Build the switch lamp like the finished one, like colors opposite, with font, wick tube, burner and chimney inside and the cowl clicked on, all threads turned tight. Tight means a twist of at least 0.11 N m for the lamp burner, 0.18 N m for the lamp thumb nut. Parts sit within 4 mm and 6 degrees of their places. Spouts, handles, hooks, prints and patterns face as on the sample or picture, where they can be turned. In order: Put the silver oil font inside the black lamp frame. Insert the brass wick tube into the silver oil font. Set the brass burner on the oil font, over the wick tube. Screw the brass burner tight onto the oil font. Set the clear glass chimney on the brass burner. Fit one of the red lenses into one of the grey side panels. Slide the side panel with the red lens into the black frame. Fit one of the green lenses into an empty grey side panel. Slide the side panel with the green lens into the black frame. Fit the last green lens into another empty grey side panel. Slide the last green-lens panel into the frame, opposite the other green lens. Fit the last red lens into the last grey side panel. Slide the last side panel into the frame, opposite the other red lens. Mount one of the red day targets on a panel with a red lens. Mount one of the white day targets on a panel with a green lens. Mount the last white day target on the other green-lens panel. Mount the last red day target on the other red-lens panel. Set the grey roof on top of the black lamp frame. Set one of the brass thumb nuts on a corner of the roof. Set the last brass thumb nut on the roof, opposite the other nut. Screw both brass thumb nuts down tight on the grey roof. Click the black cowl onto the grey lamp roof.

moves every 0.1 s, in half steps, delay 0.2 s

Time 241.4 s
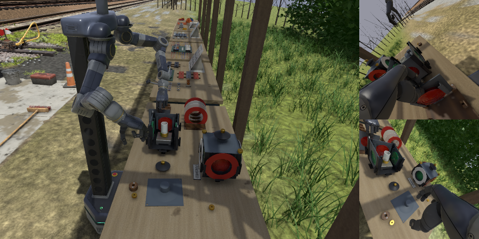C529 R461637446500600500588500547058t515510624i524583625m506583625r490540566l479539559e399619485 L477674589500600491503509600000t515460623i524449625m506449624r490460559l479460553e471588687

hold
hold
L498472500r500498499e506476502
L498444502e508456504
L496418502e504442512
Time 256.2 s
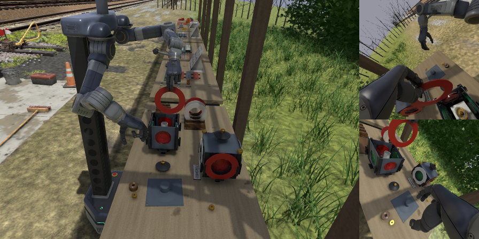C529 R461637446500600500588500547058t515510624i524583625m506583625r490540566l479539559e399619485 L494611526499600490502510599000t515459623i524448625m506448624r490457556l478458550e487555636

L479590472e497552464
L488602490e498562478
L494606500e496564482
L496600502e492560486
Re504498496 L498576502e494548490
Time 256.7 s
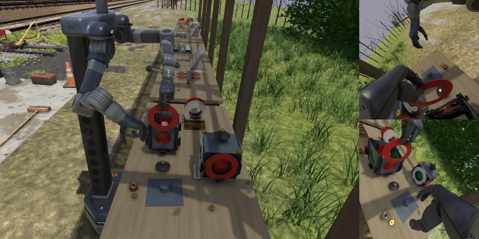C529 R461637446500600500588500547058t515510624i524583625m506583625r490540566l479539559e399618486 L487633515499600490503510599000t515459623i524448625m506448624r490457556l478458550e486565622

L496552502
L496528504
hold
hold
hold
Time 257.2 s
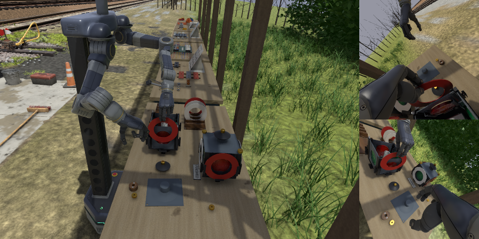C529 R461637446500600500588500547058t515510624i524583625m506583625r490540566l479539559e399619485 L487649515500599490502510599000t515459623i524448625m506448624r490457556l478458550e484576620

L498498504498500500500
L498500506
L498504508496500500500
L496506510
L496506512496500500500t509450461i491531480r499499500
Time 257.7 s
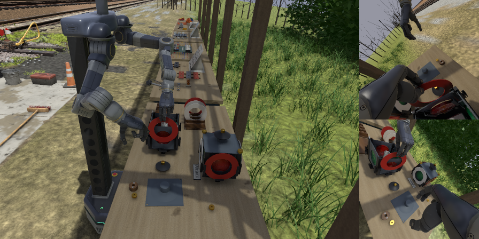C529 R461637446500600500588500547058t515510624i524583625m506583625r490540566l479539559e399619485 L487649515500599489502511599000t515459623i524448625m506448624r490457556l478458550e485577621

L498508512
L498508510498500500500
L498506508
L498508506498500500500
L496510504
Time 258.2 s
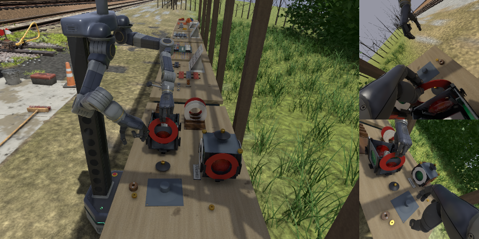C529 R461637446500600500588500547058t515510624i524583625m506583625r490540566l479539559e399619485 L487652517499599486502514599000t515459623i524448625m506448624r490457556l478458550e485579624

L498510504
L498508504
L498506502
L496504502
hold
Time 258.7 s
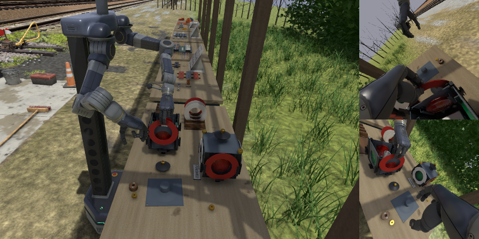C529 R461637446500600500588500547058t515510624i524583625m506583625r490540566l479539559e399619485 L487655518499599486502514599000t515459623i524449625m506448624r490457556l478458550e485581624

hold
L498500504
L498512502
L498526502500498498500e494510490
L496530502
L496524502
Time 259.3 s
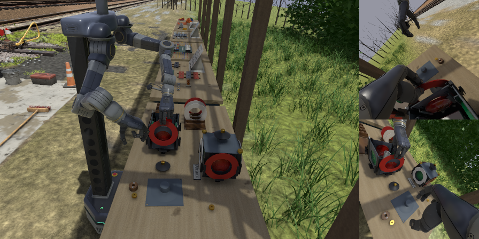C529 R461637446500600500588500547058t515510624i524583625m506583625r490540566l479539559e399619485 L487656518499599486502514599000t515459623i524448625m506448624r490457556l478458550e484583624

L498520502
L500514502
L498508504
hold
L498498504
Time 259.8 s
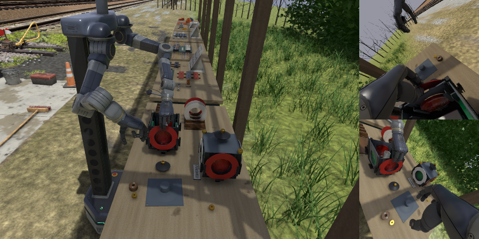C529 R461637446500600500588500547058t515510624i524583625m506583625r490540566l479539559e399619485 L487663517500599486502514599000t515459623i524448625m506448624r490457556l478458550e483587622

hold
Lt507459474i493525486m498520487
L498498500t502484494i498509496m499507496
L498496498t500501500i500499500m500499500
L496496500t500502500i500498500m500498500
Lt500503500i500497500m500497500
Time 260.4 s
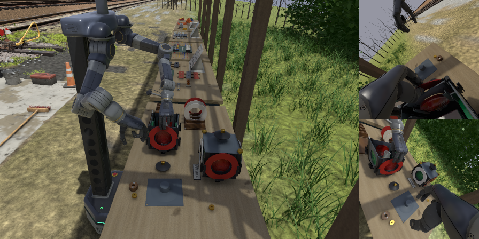C529 R461637446500600500588500547058t515510624i524583625m506583625r490540566l479539559e399619485 L487664517500599486502514599000t515459623i524448625m506448625r490457556l478458550e483587622

Lt500504500i500497500m500497500
Lt500508501i500492500m500494500r500502503l500501504
Lt500510501i499494500r500501503l500501503
Lt500511502r500502506l501502506
Lt500512502r500501503l501501502
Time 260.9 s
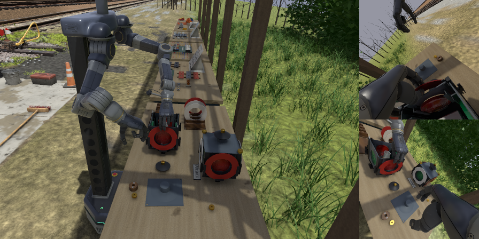C529 R461637446500600500588500547058t515510624i524583625m506583625r490540566l479539559e399619485 L487663517500599486502514599004t515462623i524443626m506442625r490457556l478459551e483587622

Lt500512502r500500502l501502503
Lt501513502r500500502l501501503
Lt501514503
Lr500500502
Lt500514503r500500502l500500501
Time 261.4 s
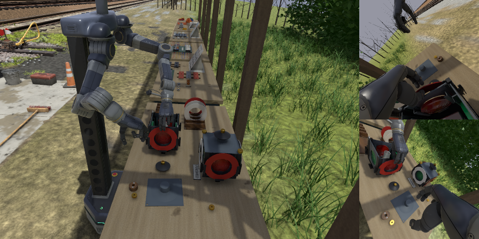C529 R461637446500600500588500547058t515510624i524583625m506583625r490540566l479539559e399619485 L487663516500599485502515599011t515465623i523439626m506439625r490459562l479461557e483587622

L498500508t500519502i500496500m500495500
L498482510t500520502
L498460512t500521502r500501501
L504448520t500518502m500499500e514458514
L511446528t500498500r500501501e516458522
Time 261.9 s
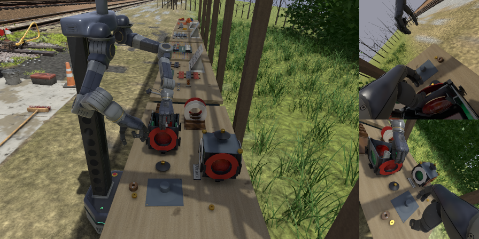C529 R461637446500600500588500547058t515510624i524583625m506583625r490540566l479539559e399619486 L487660516500599486502514599025t516474624i523435626m506434625r490459565l478462559e483586622

L523466546t500489499
L533490569t500487499
L542500585502500500500
L546504593e502516580
L548506597e496518582
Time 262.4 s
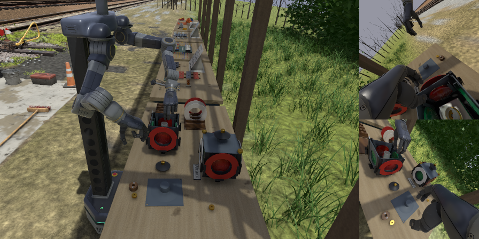C529 R461637446500600500588500547058t515510624i524583625m506583625r490540566l479539559e399619485 L493652529501599486502514599026t515475625i523435626m506434625r490460566l479462559e487579633

L548506597e492520576
L546506595502500502500
L548506595
L550506595502500500500e483518560
L548506595e483512554
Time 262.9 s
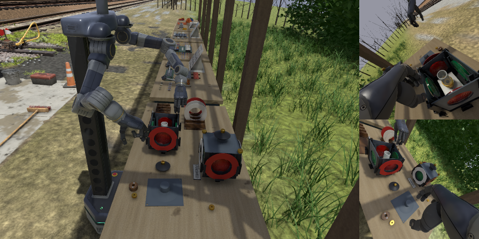C529 R461637447500600500588500547058t515510624i524583625m506583625r490540566l479539559e399619485 L507654555500599487502513599024t516473625i523435626m506434625r490460566l479462559e486584655

L548506595502502500500
L548506597504502500500
L548506597e483510534
L548506595e485504530
L548506595e488504524
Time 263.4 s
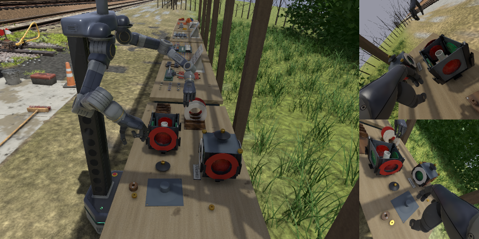C529 R461637446500600500588500547058t515510624i524583625m506583625r490540566l479539559e399619485 L521656580500599489502511599024t516473625i523435626m506434625r490460566l479462559e480589671

L548506595502500500500
L548506593
L544506589502500500500
L537516575
L527530555502500500500e506506482
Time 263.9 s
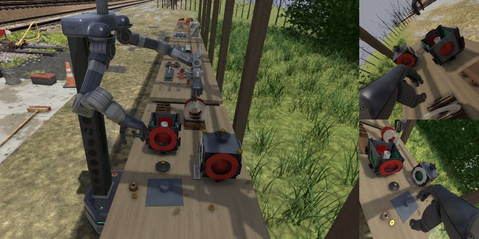C529 R461637446500600500588500547058t515510624i524583625m506583625r490540566l479539559e399619485 L535657606500599490502510599024t516473625i523435626m506434625r490460566l479462559e476591677

L513540530
L504542512
L498528504
hold
hold
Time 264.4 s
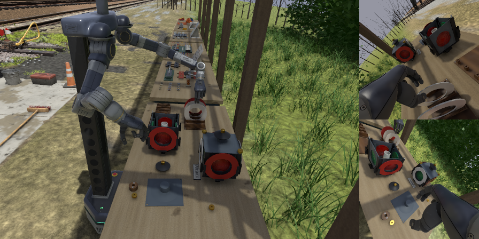C529 R461637446500600500588500547058t515510624i524583625m506583625r490540566l479539559e399619485 L540667616500600490503510600024t516473625i523435626m506434625r490460566l479462559e477594674

hold
L498508500502500498500t499495500i500506500m500505500
L498520496
L496526496t500495500i500506500m500505500
L498524500t500495500i500506500m500505500
L498518502t500495500i500506500m500505500
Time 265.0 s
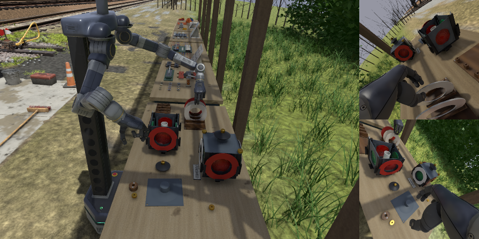C529 R461637447500600500588500547058t515510624i524583625m506583625r490540566l479539559e399619485 L540669615500600491502508600016t515470625i524439626m506438625r490460566l479462559e477596672

L498510502t500495500i500506500m500505500
Lt500495500i500506499m500505500
Lt500495500m500505500
Lt500499500i500502500m500505500
Lt503477490i497512495m499509495r500500499l500499499
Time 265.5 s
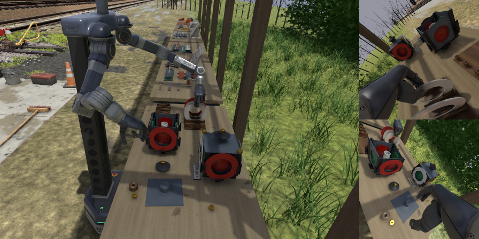C529 R461637446500600500588500547058t515510624i524583625m506583625r490540566l479539559e399619485 L540674615500600491503508600002t515463625i524447626m506445625r490460566l479462559e477598670

Lt506457473i493523488m498518487r500500497l501499498
Lt510446456i491530481m497525480l501499497
Lr500500497
L496496502t510448458i490531481m497526481r500500497l501500498
L496488502i490532480r500500497l500500498
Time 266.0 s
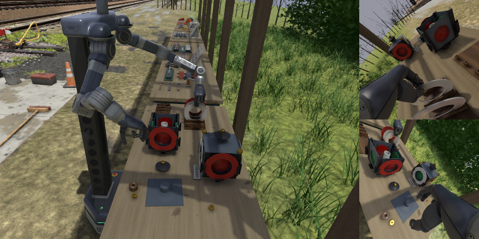C529 R461637446500600500588500547058t515510624i524583625m506583625r490540566l479539559e399619485 L540674615500600492502508600000t515459624i524448626m506448624r490460564l479461557e477598670

L498480502r500500497l500500498
L498470502
L498468504r500499497l500499498
L496478504
Le506490498
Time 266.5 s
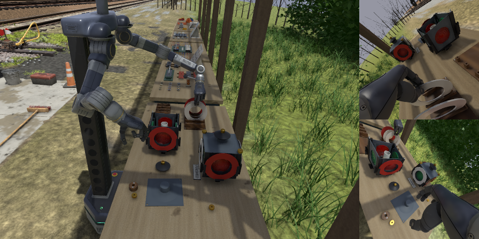C529 R461637446500600500588500547058t515510624i524583625m506583625r490540566l479539559e399619485 L540670615501600491503508600000t515459624i524448626m506448624r490460560l479460554e477597672

L498498502r500499498l500499498
hold
L498496502
L496474502r500498499
L496452502502500500500
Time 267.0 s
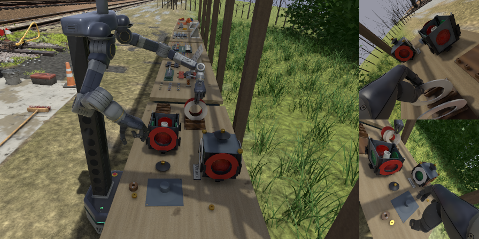C529 R461637446500600500588500547058t515510624i524583625m506583625r490540566l479539559e399619485 L540668615500600491502509600000t515459624i524448626m506448624r490459556l478459551e477595673

L494432494502498500500
L490420480500492500500e503460526
L481426456498482500500e501456528
L471436433498476500500
L468440419500472500500
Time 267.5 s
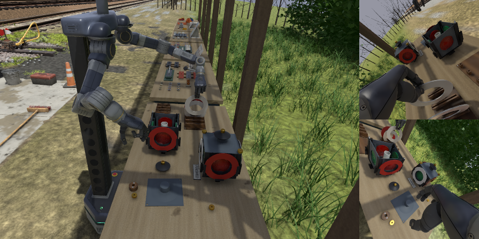C529 R461637447500600500588500547058t515510624i524583625m506583625r490540566l479539559e399619485 L540654613501600492500508600000t515459624i524449626m506448624r490457556l478459551e477588678

L470442417500468500500
L468442415498468500500e516434488
L468442417498468500500e523416474
L468442417498468500500e523408458
L468442417498468500500e519396442
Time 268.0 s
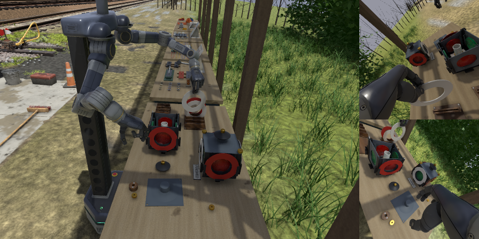C529 R461637446500600500588500547058t515510624i524583625m506583625r490540566l479539559e399619485 L532638591503600493474508596000t515459624i524449626m506448624r490457556l478459551e479574680

L468442417498468500500e514388424
L466442417498468500500
L466442417498468500500e502426416
L468444417498468500500e505470428
L470456423498464500500e509498430
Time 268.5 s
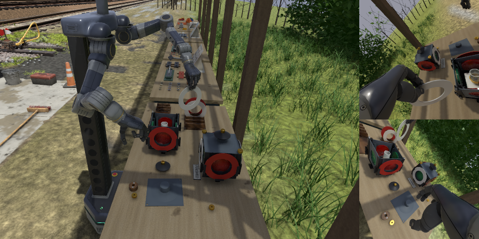C529 R461637446500600500588500547058t515510624i524583625m506583625r490540566l479539559e399619485 L524623568506600493447509585000t515459624i524449626m506448624r490457556l478459551e483545663

L473468431500462500500e508502424
L477488442498462500500e504500420
L481504450498462500500i490532479e500502420
L485524462500464500500e498510424
L485538474500464498500
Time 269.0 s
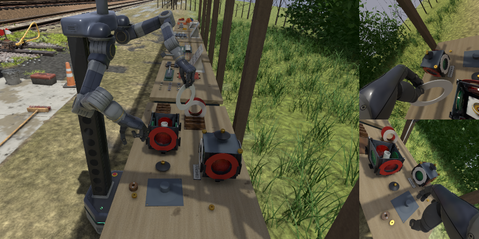C529 R461637446500600500588500547058t515510624i524583625m506583625r490540566l479539559e399619485 L517613548508600495423509563000t515459624i524449626m506448624r490457556l478459551e484541643

L488552484498464498500
L492564492498462498500
L496574498500462500500e495544438
L496578500500464500500e493550442
L496578500498466498500e491556444
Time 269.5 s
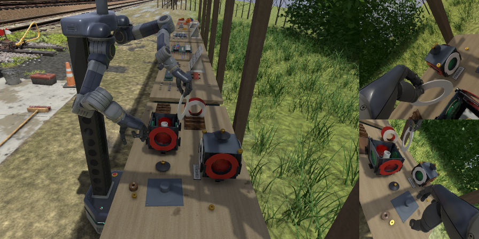C529 R461637446500600500588500547058t515510624i524583625m506583625r490540566l479539559e399619485 L514625540510599497406511533000t515459624i524449626m506448624r490457556l478459551e484547625

L496574502500468498500e489558450
L498558504500476500500e489546460
L498542504500486500500
L498520504
L496506504
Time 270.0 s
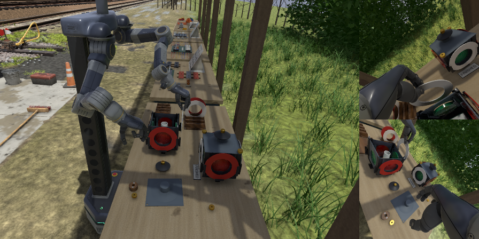C529 R461637446500600500588500547058t515510624i524583625m506583625r490540566l479539559e399619485 L514646540511599500401511504000t515459624i524449626m506448624r490457556l478459551e481561611

hold
hold
Lt510449459i490533478
hold
L498496500
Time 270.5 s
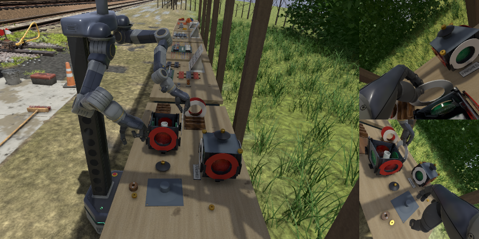C529 R461637446500600500588500547058t515510624i524583625m506583625r490540566l479539559e399619485 L514649540511599501401511502000t515459624i524449626m506448624r490457556l478459551e481563610

hold
hold
hold
L496500502
L492504502498498498500
L490506504
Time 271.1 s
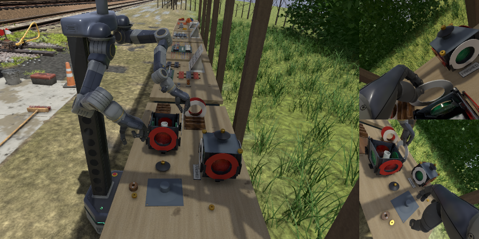C529 R461637446500600500588500547058t515510624i524583625m506583625r490540566l479539559e399619485 L514649540511599501401511502000t515459624i524449626m506448624r490457556l478459551e481563610

L490506504
L490506504500500498500
L490508504
L490508504498500498500
L492508502
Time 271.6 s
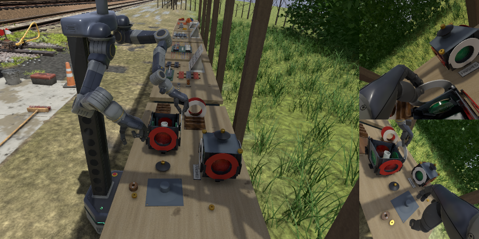C529 R461637446500600500588500547058t515510624i524583625m506583625r490540566l479539559e399619485 L512651540512599500401512501000t515459624i524449626m506448624r490457556l478459551e480564609

L496510502
L498510502
L498508504
L498508504
hold
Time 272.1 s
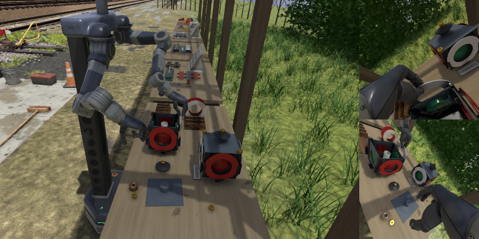C529 R461637446500600500588500547058t515510624i524583625m506583625r490540566l479539559e399619485 L511654540513599499401513501000t515459624i524449626m506448624r490457556l478459551e480566609

L498500502
hold
hold
L498514502
L498528502
L498530504
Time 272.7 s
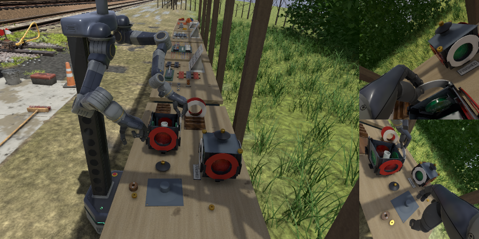C529 R461637446500600500588500547058t515510624i524583625m506583625r490540566l479539559e399619485 L511655540513599499401513501000t515459624i524449626m506448624r490457556l478459551e480567608

L498526504e498532500
L496520502
L498516504t511449460i490534477m497525482
hold
L498500502
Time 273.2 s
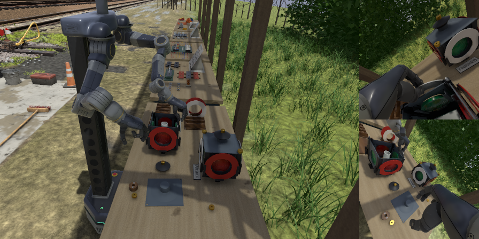C529 R461637446500600500588500547058t515510624i524583625m506583625r490540566l479539559e399619485 L511662540513599499401513501000t515459624i524449626m506448624r490457556l478459551e479574608

hold
hold
L500496502t507458473i492527484m498520487
L502496502t502484494i497510496m499507496
L502496502t500501500i500499500m500499500
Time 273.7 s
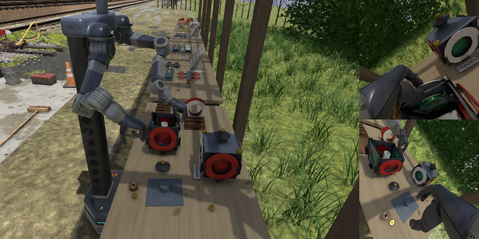C529 R461637446500600500588500547058t515510624i524583625m506583625r490540566l479539559e399619486 L512664540513599499401513501000t515459624i524449626m506448624r490457556l478459551e479575608

Lt500502500i500498500m500498500
Lt500503499i500497500m500497500
Lt500503499i500496499m500497499
Lt500508500i500491499m500491500r500502504l500501504
Lt500509501i500493500m500494501l500501503
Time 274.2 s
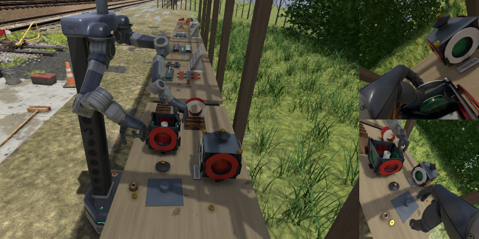C529 R461637446500600500588500547058t515510624i524583625m506583625r490540566l479539559e399619485 L512663540513599499401513501002t515462623i524446626m506445625r490457556l478459551e479575608

Lt500509501r500502507l501502506
Lt500509502l500500503
Lt500509502l500500503
Lr500500502l500500502
Lt500509503r500500502
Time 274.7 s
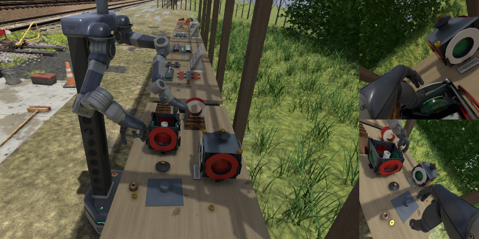C529 R461637446500600500588500547058t515510624i524583625m506583625r490540566l479539559e399619486 L513663540513599499401513501013t515466623i524438626m506438626r490459563l478460556e479575608

L492496502t500509503
L492480502t499510503r500500502l501500501
L492460502
L492440502
Re502498496 L496430504t500498499l500500501e506456508
L498440504t501494499
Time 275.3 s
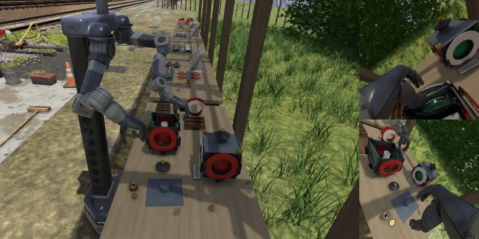C529 R461637446500600500588500547058t515510624i524583625m506583625r490540566l479539559e399619486 L512659540513599499401513501020t515473626i524438626m506438626r490460566l479460559e480572609

L500458504t501494499
L500478502t500496499
hold
hold
hold
